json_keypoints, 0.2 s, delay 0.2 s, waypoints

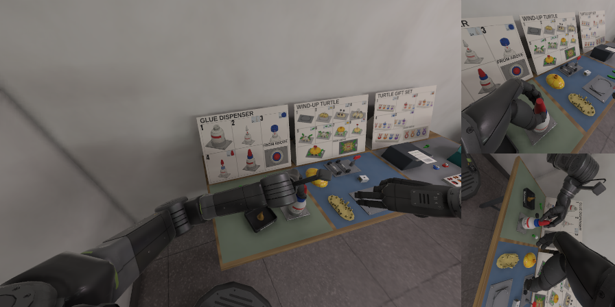R 412 -336 187, 54 -16 -83, 11 99 -11, 80, tips 15 -1 124, 24 94 125, 7 94 125, -10 40 66, -21 39 59. L 454 -152 126, 8 -58 -81, -99 -15 0, 20, tips 15 -29 124, 23 -64 125, 6 -65 125, -10 -43 56, -22 -42 51. Base. Camera 107 16 581, 72 17 -67, 22 -98 -2
{"right": {"points": [347.6, -317.8, 286.1, 406.4, -385.9, 192.3, 417.7, -287.0, 181.0], "thumb": [14.8, -0.9, 124.2], "index": [23.9, 94.2, 125.3], "middle": [6.6, 94.4, 125.2], "ring": [-10.0, 40.3, 65.7], "little": [-21.1, 38.9, 59.4]}, "left": {"points": [444.1, -82.1, 222.8, 434.2, -154.6, 125.6, 474.0, -148.8, 125.6], "thumb": [15.1, -29.4, 124.1], "index": [23.4, -63.9, 124.7], "middle": [5.6, -65.5, 125.5], "ring": [-10.1, -42.7, 55.8], "little": [-22.1, -42.0, 51.0]}, "base": [0.0, 0.0, 0.000]}

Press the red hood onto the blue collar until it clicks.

{"right": {"points": [347.4, -317.8, 285.8, 406.4, -385.8, 192.0, 417.7, -287.0, 180.9], "thumb": [14.7, -0.6, 124.2], "index": [23.9, 94.4, 125.3], "middle": [6.5, 94.5, 125.2], "ring": [-10.2, 39.3, 64.8], "little": [-21.1, 39.6, 58.6]}, "left": {"points": [442.9, -81.2, 208.6, 440.8, -152.6, 111.4, 465.2, -149.0, 111.4], "thumb": [15.2, -49.8, 117.6], "index": [22.3, -55.9, 122.6], "middle": [5.8, -52.9, 121.3], "ring": [-9.7, -41.3, 56.8], "little": [-21.7, -42.0, 51.2]}, "base": [0.2, -0.3, 0.001]}
